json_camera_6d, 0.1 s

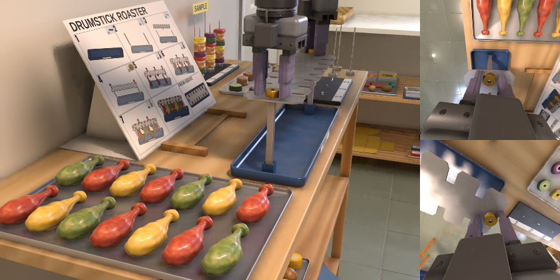R 250 -217 1197, 0 93 36, -32 -34 88, 35. L 107 -87 858, 0 93 36, -86 -18 48, 35. Base. Camera 397, 0 -93 -36
{"right": {"position": [0.250, -0.217, 1.197], "rotation": [-0.948, 0.114, -0.298, -0.319, -0.344, 0.883], "gripper": 0.035}, "left": {"position": [0.107, -0.087, 0.858], "rotation": [-0.509, 0.313, -0.802, -0.861, -0.182, 0.475], "gripper": 0.035}, "base": [0.000, 0.000, 0.000]}

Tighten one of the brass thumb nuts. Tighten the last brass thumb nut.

{"right": {"position": [0.250, -0.218, 1.197], "rotation": [-0.718, 0.250, -0.649, -0.696, -0.262, 0.668], "gripper": 0.040}, "left": {"position": [0.107, -0.088, 0.858], "rotation": [-0.080, 0.363, -0.928, -0.997, -0.028, 0.075], "gripper": 0.035}, "base": [0.000, 0.000, 0.000]}
